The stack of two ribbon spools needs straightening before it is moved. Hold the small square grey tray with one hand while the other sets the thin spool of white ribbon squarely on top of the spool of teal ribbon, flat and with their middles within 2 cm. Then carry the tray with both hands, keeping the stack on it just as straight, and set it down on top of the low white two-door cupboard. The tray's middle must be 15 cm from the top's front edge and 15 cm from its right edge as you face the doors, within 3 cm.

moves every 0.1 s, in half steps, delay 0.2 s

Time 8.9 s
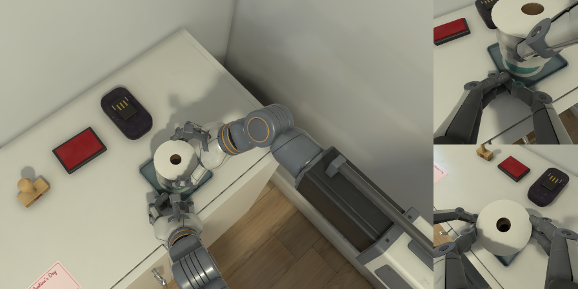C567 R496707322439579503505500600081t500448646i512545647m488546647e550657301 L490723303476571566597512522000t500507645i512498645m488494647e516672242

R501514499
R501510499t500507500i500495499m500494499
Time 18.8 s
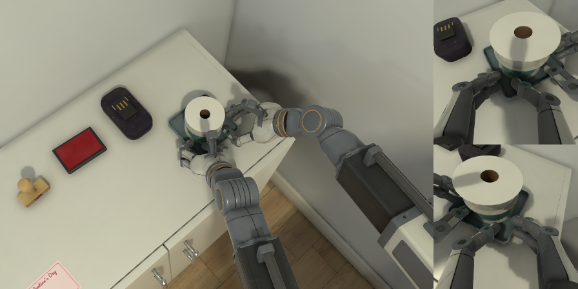C567 R526722352437571531532487594018t500482646i512517647m488518647e575673311 L507723335475571566596513523017t500518645i512483646m488483647e529673272

Rt500498500i500501500m500479492 Lt500502500i500498500m500518492
R496500501t500497500i500502500m500480492 L500498503m500517492
R498500513m500481492 L487498501t500503500
R502498520 L479496498m500515493
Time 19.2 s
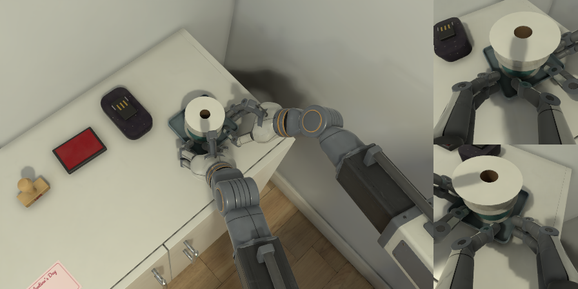C567 R526722352437571531532488594019t500481646i512518647m488517646e575673311 L507723335475571566597513523019t500519645i512482646m488484646e528673272

R507496521m500487494 L479494495m500511495
R505494514m500493496 L485492495m500505498
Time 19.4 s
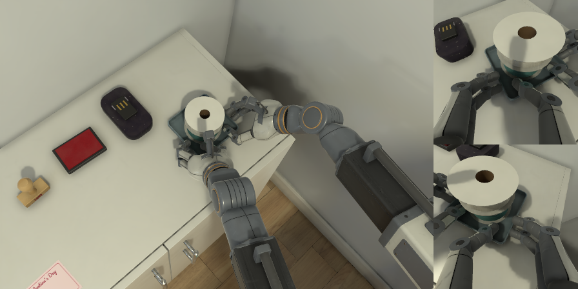C567 R526722354436571530532488594018t500479646i512519647m488509644e576673314 L504723335476571566597512523017t500520645i512481646m488492643e526673271

R503492506m500500499 L493492496m500499501
R503488500t500501500m500512505 L499488496t500499500m500488505
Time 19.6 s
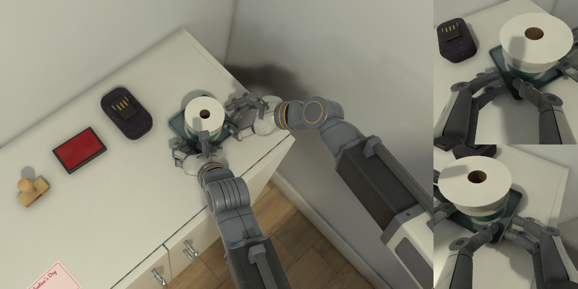C567 R527722356436571530531488594014t500479646i512519647m488502640e576672316 L503723335476571566597512522015t500521645i512481646m488497640e525673271

R501484499m500516507 L500484497m500486506
R503472497m500514506 L502472496m500487504
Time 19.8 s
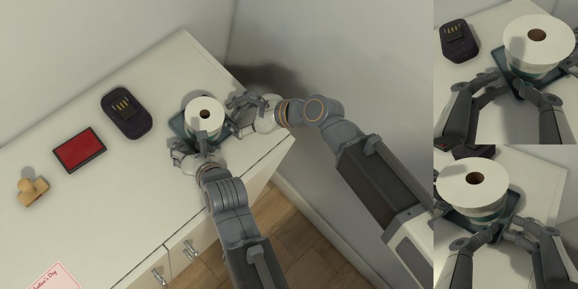C567 R527721356436571530531488594016t500479646i512519647m488504641e576672316 L502722334476571566597512522016t500521645i512481646m488494642e525672271

R506460497i500501500m500509503 L502462493t500501500i500498500m500491502
R517448495t500491500i500509500m500513501 L503450483t500510500i500490500m500487501
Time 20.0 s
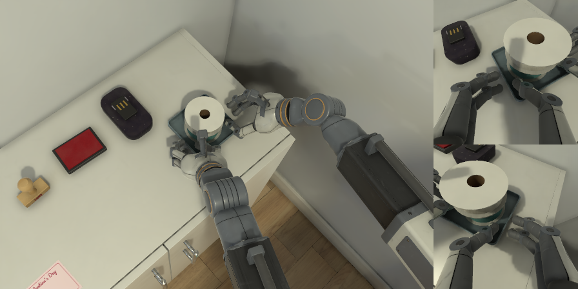C567 R527720356436571530531488594019t500480646i512519647m488513645e576671316 L502720334476571566597512522019t500520645i512481646m488486645e524671271

R526442492t500483500i500517500m500519500 L503442472t500518500i500482500m500481500
R538436488t500482500i500517500m500518500 L505436459t500517500i500483500m500482500
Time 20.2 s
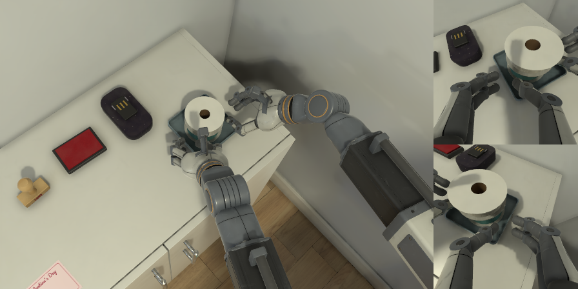C567 R528714356437571530531488594025t500478646i512521647m488520647e577666315 L502715333476571566597512522026t500522645i512479646m488480646e525666269

R550436485 L507436446m500488500
R555444486 L508444442
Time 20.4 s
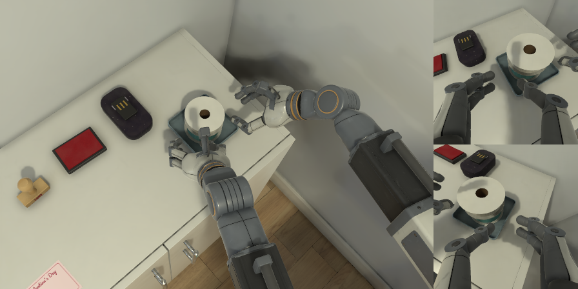C567 R532707355436571530531488594049t500466646i512532647m488532647e581660314 L503708329476571566597512522050t500534646i512467647m488468646e525661265

R555454486 L508454442
R547466488 L507466452
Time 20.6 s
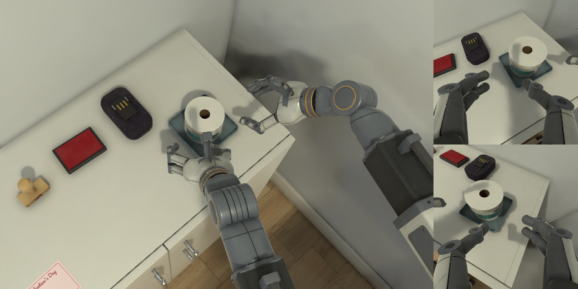C567 R538701353436571530531488594058t500461646i512537647m488537647e586656312 L504702323476571566597512523058t500538645i512463646m488463647e527656259

R537476489 L505476462
R523486495 L502486476
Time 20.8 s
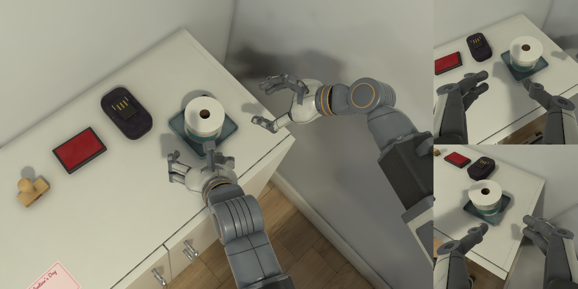C567 R542698352436571530531488594059t500461646i512537647m488537647e588654311 L504699319476571566597512522059t500539645i512463646m488462647e527654256

R509492497
hold
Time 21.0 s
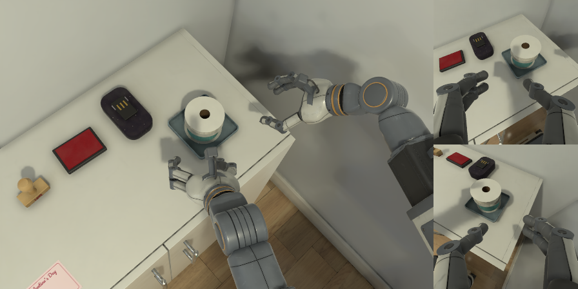C567 R546697352436571530531488594059t500461646i512537647m488537647e592652309 L505697315476571566597512522059t500539645i512462646m488462647e528652252

hold
hold
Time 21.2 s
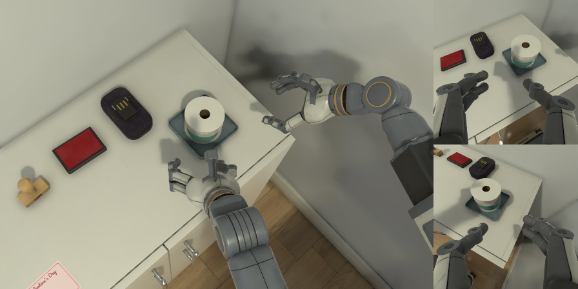C567 R546696352436571530531488594059t500461646i512537647m488537647e593651309 L505697315476571566597512523059t500539645i512462646m488462647e528651251

hold
hold
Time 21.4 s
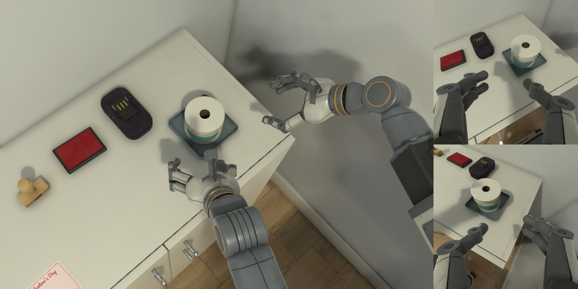C567 R546696352436571530531488594059t500461646i512537647m488537647e593651309 L505697315476571566597512523059t500539645i512462646m488462647e528651251

hold
hold
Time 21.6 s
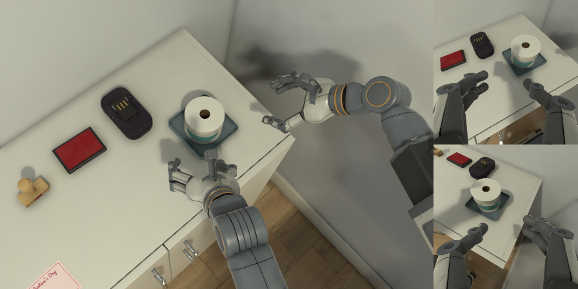C567 R546696352436571530531488594059t500461646i512537647m488537647e593651309 L505697315476571566597512523059t500539645i512462646m488462647e528651251

hold
hold
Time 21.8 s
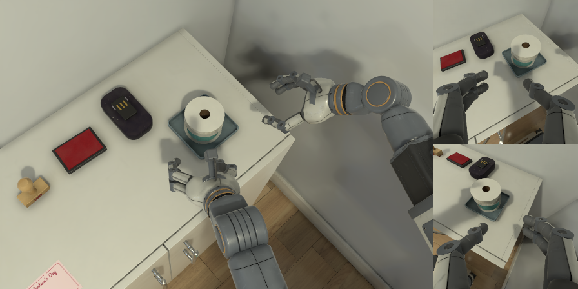C567 R546696352436571530531488594059t500461646i512537647m488537647e593651309 L505697315476571566597512523059t500539645i512462646m488462647e528651251

hold
hold
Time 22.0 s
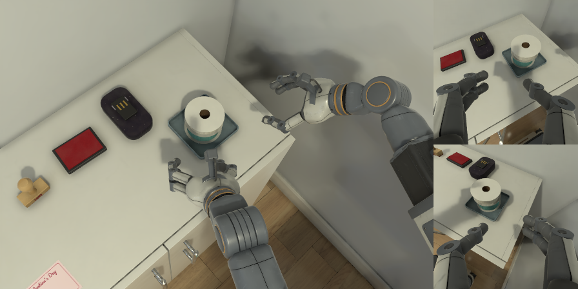C567 R546696352436571530531488594059t500461646i512537647m488537647e593651309 L505697315476571566597512523059t500539645i512462646m488462647e528651251

done
